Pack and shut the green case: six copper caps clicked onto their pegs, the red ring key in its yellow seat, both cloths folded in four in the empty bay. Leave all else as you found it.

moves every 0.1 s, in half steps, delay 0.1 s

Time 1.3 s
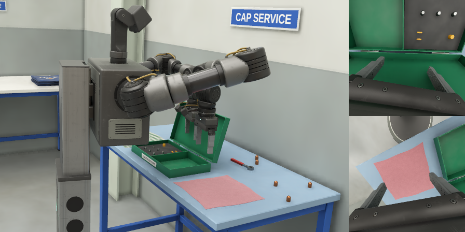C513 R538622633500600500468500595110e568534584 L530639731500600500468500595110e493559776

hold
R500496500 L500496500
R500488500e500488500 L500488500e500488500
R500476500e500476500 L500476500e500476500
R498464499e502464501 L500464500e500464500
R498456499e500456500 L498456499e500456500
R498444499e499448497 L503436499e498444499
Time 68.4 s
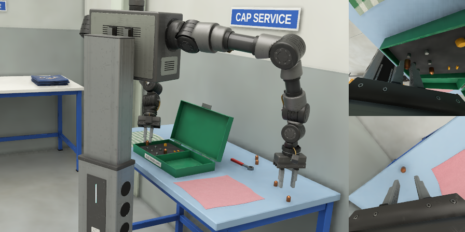C513 R620654621500600501401500485038e602524609 L477652737498585447600500497015e443556809

R513506493498500499500
R500500500
hold
hold
hold
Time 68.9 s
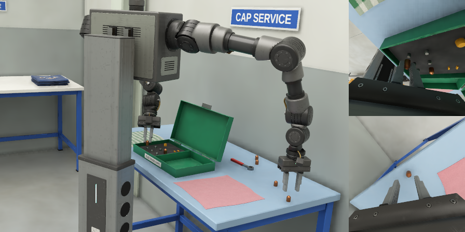C513 R622655619500600500401500485038e602526611 L477652737498585447600500497015e443556809

L502506496
L503510495
L502518496
L500522500
L500522500
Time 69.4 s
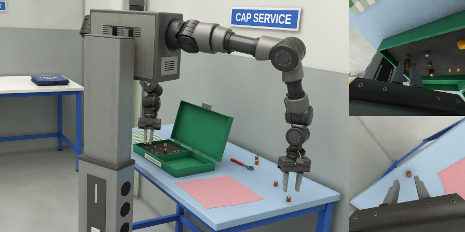C513 R622655619500600500401500485038e602526611 L477655736498585447600501497015e443558808

L499520502
L499524502
L501518498e493520492
Le492518494
hold
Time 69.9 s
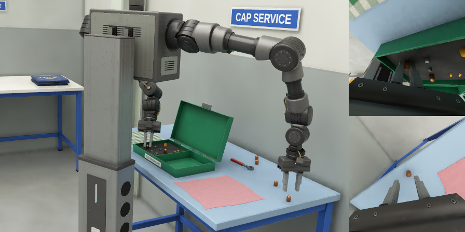C513 R622655620500600500401500485038e602526611 L477658737498585447600501496015e443561807

L500502496
L500496496e491508500
L500494496e491508500
hold
hold
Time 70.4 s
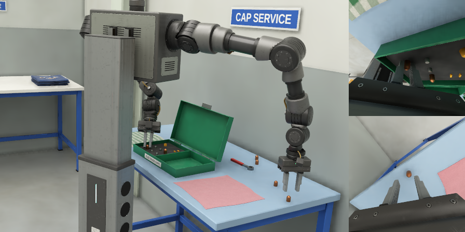C513 R622655620500600500401500485038e602526611 L477658737498585448600501497015e441562806

hold
hold
R494520495500500500492 L502496496
R489538490 L501498498
R489548490
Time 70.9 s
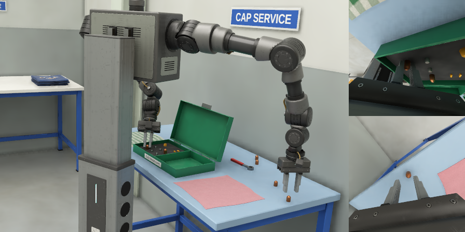C513 R622657619500600500401500486030e603527611 L477658736498585448600501497015e441563806

R494542495
R498526499
hold
hold
R501500498500500500470 L501500498500500500515
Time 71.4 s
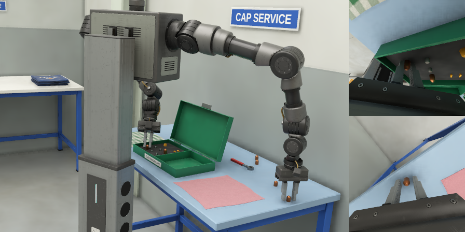C513 R621664618500600500401500485030e604534616 L477658736498585447600501497015e441563806

R501500498
L501500498
hold
R497494501 L497496501
R486472509503498499500 L491472509505506498500
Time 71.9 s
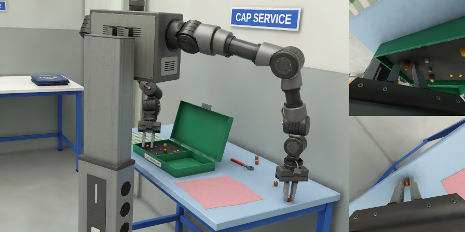C513 R621664618500600500401500485015e604534616 L477658736498585447600501496030e441563806

R470450518504494500500 L480446517512514499500
R443444536510488503500 L460432534519520498500
R419452553513484505500 L437432549524526497503
R405464563514480503500 L421442563527530496500
R400476568513478505500 L415452569528530494500
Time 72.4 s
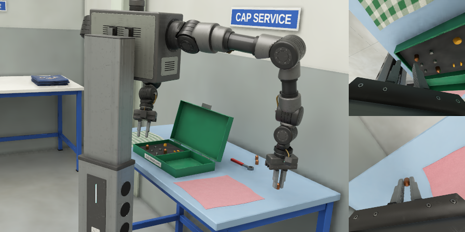C513 R609654626498600507403500477015e601524609 L468645743493592461598500482033e441551812

R399484570513478505500 L413462570526530493500e445458528
R399490570511478505500 L413468570524530492500e431468525
R398494571509478505500 L415478573524530492500e412484522
R400496572509478505500 L419488580525528490500e397492517
R401496575507476504500 L432508589524528488500
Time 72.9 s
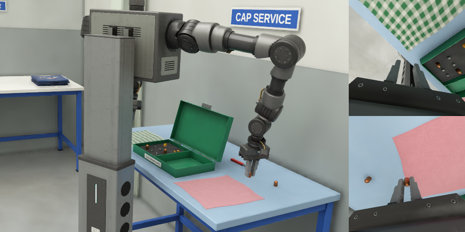C513 R584651643493599515409500459015e601524609 L447636761493598484590500457033e426541819

R404496574505476503500 L450526593522528487500
R407498576504476502500e521550551 L463532585518522491500
R407498576504476502500e521558565 L473526570513514493500
R412498579504474502500e520564580 L486514540506506496500
R409498577501474503500e515572589
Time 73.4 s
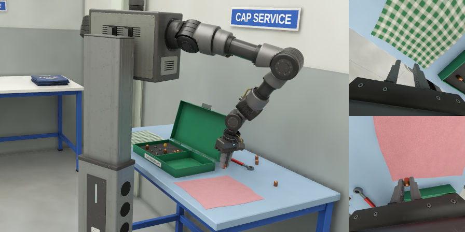C513 R560650662488598517419501441015e605535619 L436642781499600500581500442033e400541820

R410498580499474502500
R410498580498474499500
R412498581498472499500
R412498583496472498500e486570695
R415498582496470495500e465556731
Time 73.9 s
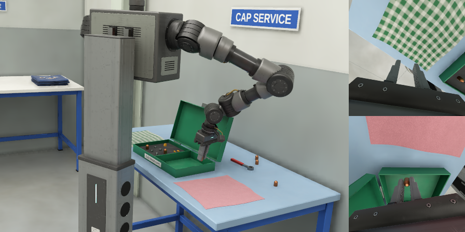C513 R537650682484598513435500424015e608554647 L436642782500600500581500441033e398540819

R417498583496470494500e434546743
R419496584495470493500e406530741
R419496584494470490500
R423494584495470488500
R424492587495470488500
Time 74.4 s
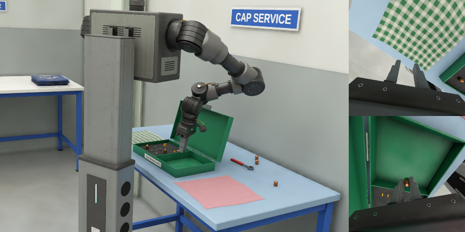C513 R517649703487599507457500410015e591564703 L436642782500600500581500442033e398541819

R426490588495470488500
R426488588496468487500e368454621
R429490590497468485500e372450601
R435496588497470485500e386460574
R447512572497482492500
